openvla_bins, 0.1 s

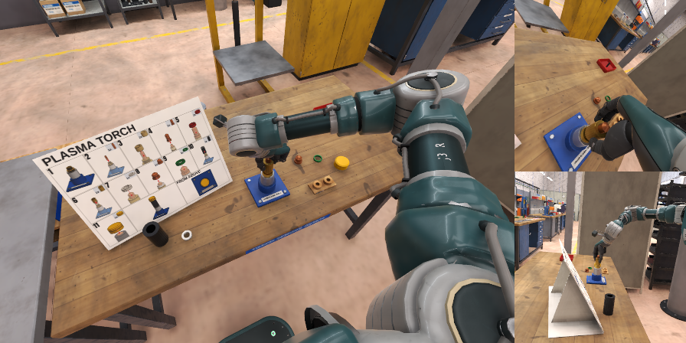R 32 -26 678, 0 60 80, 66 -60 45, 28, tips 16 25 124, 24 68 125, 6 68 126, -11 43 55, -22 42 51. Base. Head -24 53. Camera 662, 0 -60 -80

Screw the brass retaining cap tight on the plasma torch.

128 129 128 128 113 108 83 128 128 128 128 128 128 128 128 128 128 128 128 128 128 128 128 128 128 128 128
